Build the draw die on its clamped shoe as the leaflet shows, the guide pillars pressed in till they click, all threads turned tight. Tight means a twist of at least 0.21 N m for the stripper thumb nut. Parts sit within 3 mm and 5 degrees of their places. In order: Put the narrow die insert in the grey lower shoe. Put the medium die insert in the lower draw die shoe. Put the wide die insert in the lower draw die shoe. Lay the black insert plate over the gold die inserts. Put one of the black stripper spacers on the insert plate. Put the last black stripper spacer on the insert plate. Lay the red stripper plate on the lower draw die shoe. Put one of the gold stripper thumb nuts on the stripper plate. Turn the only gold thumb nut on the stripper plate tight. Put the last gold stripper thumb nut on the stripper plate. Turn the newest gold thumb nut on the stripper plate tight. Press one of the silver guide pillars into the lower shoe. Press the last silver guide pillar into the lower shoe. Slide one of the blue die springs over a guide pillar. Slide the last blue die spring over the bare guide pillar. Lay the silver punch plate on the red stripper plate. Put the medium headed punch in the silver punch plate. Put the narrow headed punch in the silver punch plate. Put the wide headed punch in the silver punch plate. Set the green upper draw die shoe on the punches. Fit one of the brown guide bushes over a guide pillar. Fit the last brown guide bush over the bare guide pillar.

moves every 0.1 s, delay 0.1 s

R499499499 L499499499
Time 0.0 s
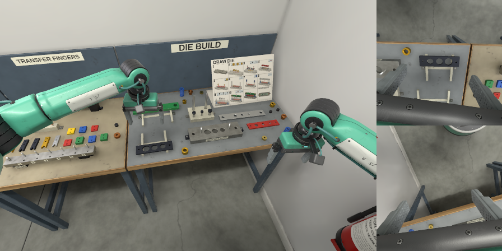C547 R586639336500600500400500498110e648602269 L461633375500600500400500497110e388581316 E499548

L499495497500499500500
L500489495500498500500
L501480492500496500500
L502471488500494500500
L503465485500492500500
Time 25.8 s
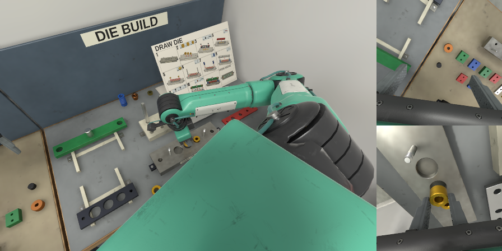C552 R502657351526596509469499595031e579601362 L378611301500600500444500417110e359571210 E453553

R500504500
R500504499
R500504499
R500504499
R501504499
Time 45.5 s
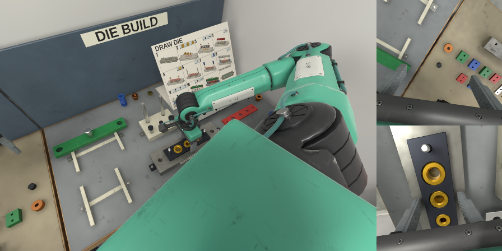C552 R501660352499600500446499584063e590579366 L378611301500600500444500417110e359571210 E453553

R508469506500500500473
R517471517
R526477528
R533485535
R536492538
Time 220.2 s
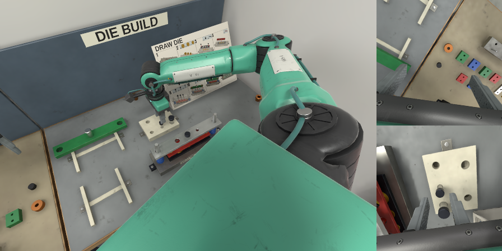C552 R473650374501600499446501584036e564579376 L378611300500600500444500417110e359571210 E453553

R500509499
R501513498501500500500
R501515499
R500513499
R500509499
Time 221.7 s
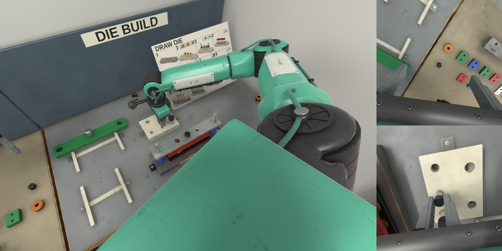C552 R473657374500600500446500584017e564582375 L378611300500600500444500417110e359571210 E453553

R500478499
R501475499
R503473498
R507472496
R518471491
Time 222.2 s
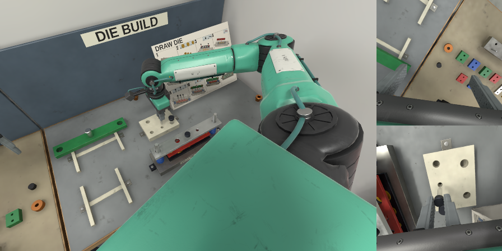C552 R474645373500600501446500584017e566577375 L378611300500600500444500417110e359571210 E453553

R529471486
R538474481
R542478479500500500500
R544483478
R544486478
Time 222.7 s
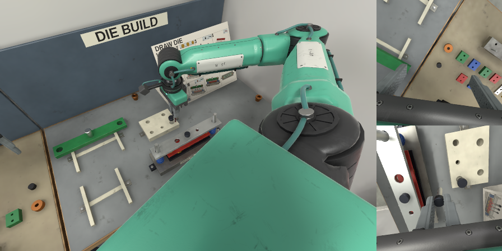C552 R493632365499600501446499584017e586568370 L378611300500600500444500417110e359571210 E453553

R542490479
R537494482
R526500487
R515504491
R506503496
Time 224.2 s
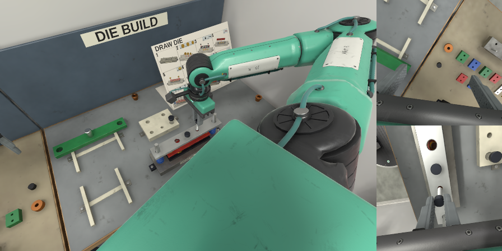C552 R510634357502600499446502584017e601562361 L378611301500600500444500417110e359571210 E453553

R500504498
R500504498
R500504499
R500504499
R500504498
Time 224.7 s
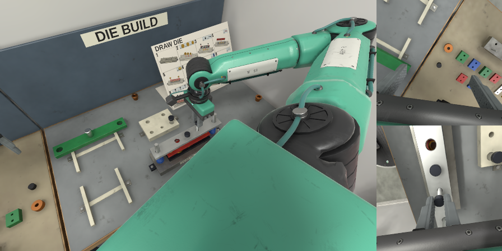C552 R510637357502600499446502584017e600562362 L378611301500600500444500417110e359571210 E453553

R500504498
R500505498
R500505499
R500504499499500500500
R500504499
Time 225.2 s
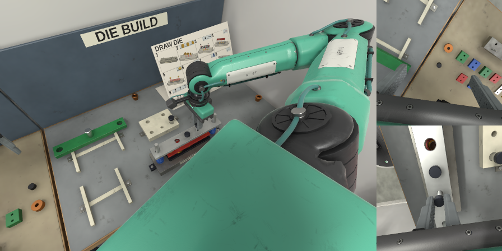C552 R510640357502600498446502584017e599563362 L378611301500600500444500417110e359571210 E453553

R500504498
R500504498
R500504498
R500504498
R500504498
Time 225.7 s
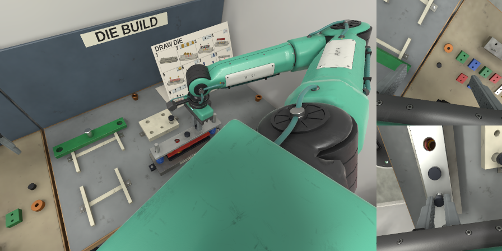C552 R510643357502600498446502584017e599564362 L378611301500600500444500417110e359571210 E453553

R500504498
R500504498
R500504498
R500505498
R500504498
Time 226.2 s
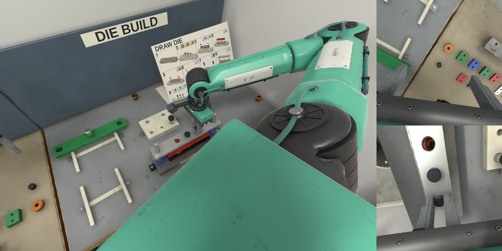C552 R510646357502600498446502584017e598565363 L378611300500600500444500417110e359571210 E453553

R500502498
hold
hold
R500500498500500500510
R500498498
R500490498
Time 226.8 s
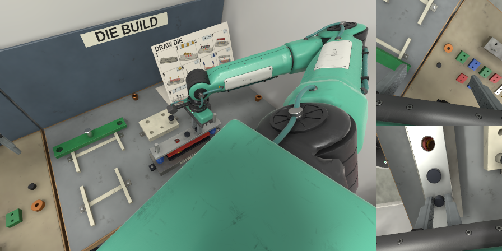C552 R510646357502600498446502584027e598565363 L378611301500600500444500417110e359571210 E453553

R500482500
R497481502
R492485506500500500517
R481494516e482505512
R471502525501500500500e471512517
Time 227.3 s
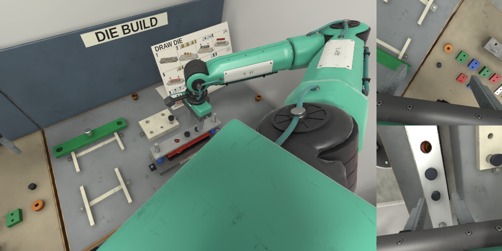C552 R506639361501600498446502584044e596565364 L378611301500600500444500417110e359571210 E453553

R462508532e464516520
R460513533501500501500e461519518
R462515532
R467517528
R477516519
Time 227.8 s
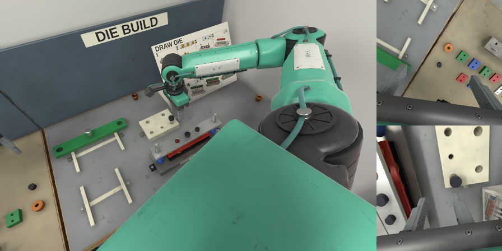C552 R487646378501600499446501584044e578573372 L378611300500600500444500417110e359571210 E453553

R487513510501500501500
R495507504
hold
hold
R500499498
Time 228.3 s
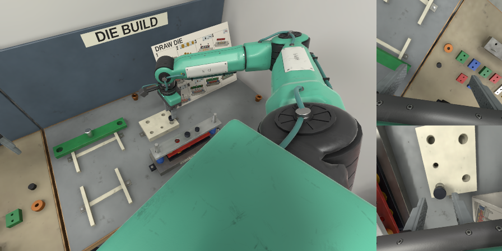C552 R483650381500600499446500584044e574576373 L378611300500600500444500417110e359571210 E453553

R500500498
R500504498501500500500
R501509498
R501513498
R500515499
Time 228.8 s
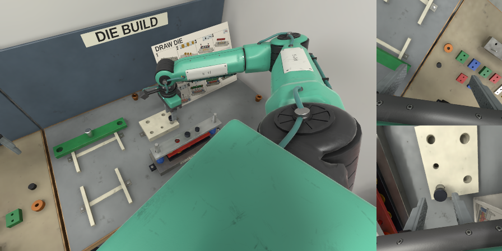C552 R483654381500600500446500584044e574577373 L378611300500600500444500417110e359571210 E453553

R500513499
R501509499
hold
hold
R500499499
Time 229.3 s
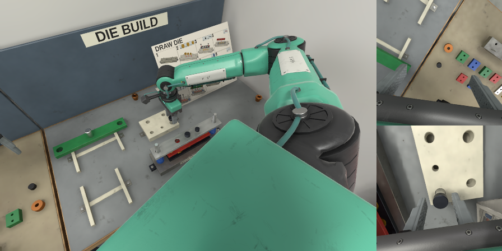C552 R483658381500600500446500584044e573579373 L378611300500600500444500417110e359571210 E453553

R500499499500500500460
R500499499500500500460
R500499498500500500460
hold
R500495499
R500487499
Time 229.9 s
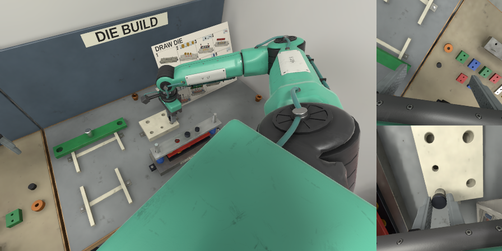C552 R483658381500600500446500584025e573579373 L378611300500600500444500417110e359571210 E453553

R500478499
R500473499
R501470496
R502468490
R504467480501500500500
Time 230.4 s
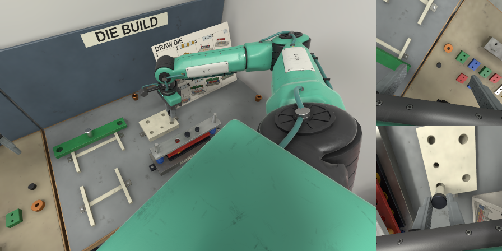C552 R484646380500600500446500584025e575574373 L378611300500600500444500417110e359571210 E453553

R508468466
R510472455
R512476450e506491499
R512482449
R511487450
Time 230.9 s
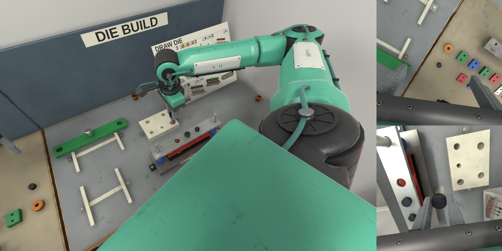C552 R488632360500600502446498584025e580570372 L378611300500600500444500417110e359571210 E453553

R509494458
R506502472
R503505485
R501502494
hold
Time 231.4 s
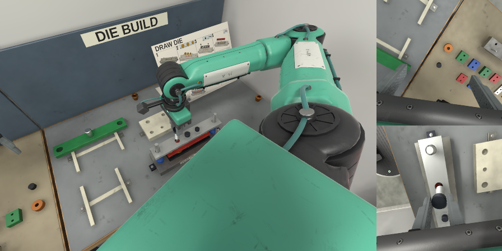C552 R491631345500600501446499584025e580571372 L378611301500600500444500417110e359571210 E453553

hold
hold
R500501499498500499500
R500503499496500498500
R500504499
R500504499
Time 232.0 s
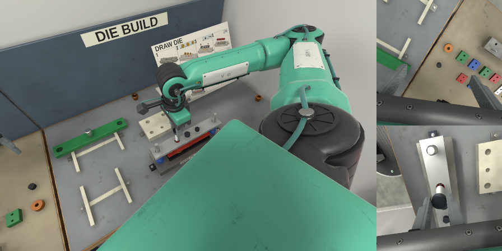C552 R491632345502600497446503584025e579571372 L378611301500600500444500417110e359571210 E453553

R500504499
R500504499
R500504498
R500504498
R500504499
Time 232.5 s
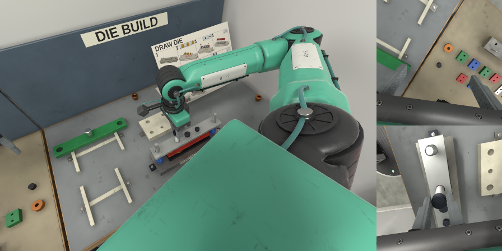C552 R491635345502600497446503584025e579572372 L378611300500600500444500417110e359571210 E453553

R500504499
R500504498
R500504498
R501504499
R500504499
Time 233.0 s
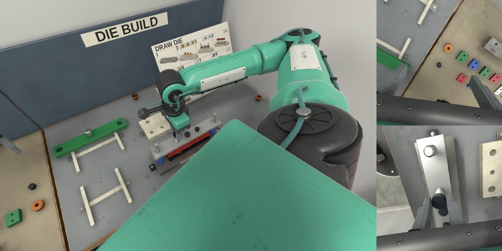C552 R491638345502600497446503584025e579573372 L378611300500600500444500417110e359571210 E453553

R500504499
R500504499
R500504499
R500504498
R501504498
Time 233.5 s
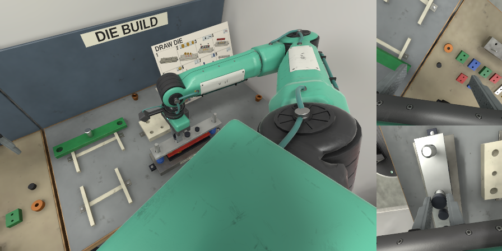C552 R491641345502600497446503584025e578574372 L378611300500600500444500417110e359571210 E453553

R500504499
R500504499
R500504498
R501504498
R500504499
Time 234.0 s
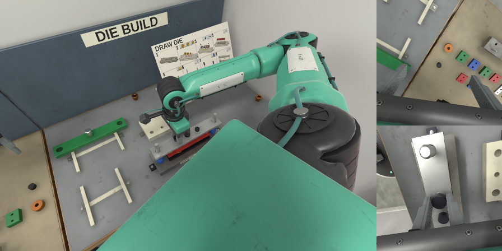C552 R491644345502600497446503584025e578576372 L378611300500600500444500417110e359571210 E453553

R500504499
R500504498
hold
hold
R500500498500500500510
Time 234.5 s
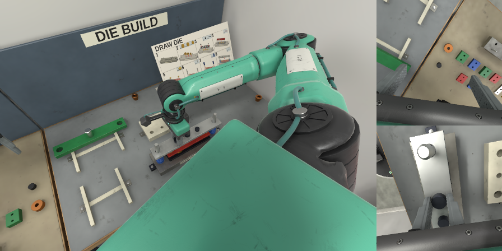C552 R491646345502600497446503584025e578576372 L378611300500600500444500417110e359571210 E453553

hold
hold
hold
R500499499
R500493499
R500485500
